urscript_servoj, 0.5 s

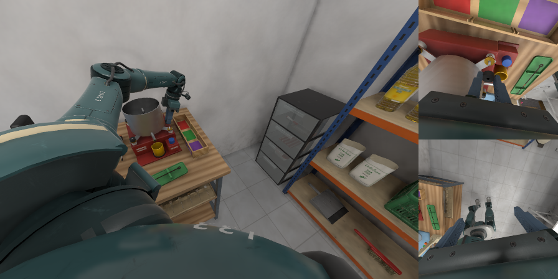R joints 157 35 -121 89 -39 105 -134, 370 -193 1387, 0 0 -100, 0 -100 0, 110. L joints 98 60 -123 52 -83 91 -35, 424 603 1002, -34 16 -93, -41 -91 0, 25. Torso joints 488. Base. Head 39 43. Camera 93 53 1422, 57 47 -68, 63 -77 0
servoj([2.7380, 0.6051, -2.1083, 1.5600, -0.6763, 1.8301, -2.3321]) # right
rq_move(0) # right
servoj([1.7166, 1.0533, -2.1418, 0.9105, -1.4567, 1.5872, -0.6039]) # left
rq_move(197) # left
set_torso([0.488])
set_base([0.000, 0.000, 0.0000])
set_head([0.6869, 0.7473])

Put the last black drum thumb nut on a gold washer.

servoj([2.7389, 0.6058, -2.1083, 1.5611, -0.6762, 1.8302, -2.3317]) # right
servoj([1.6440, 1.0271, -2.1333, 0.8666, -1.4357, 1.5350, -0.6124]) # left
rq_move(255) # left
set_base([0.000, 0.000, 0.0001])
set_head([0.6882, 0.7471])
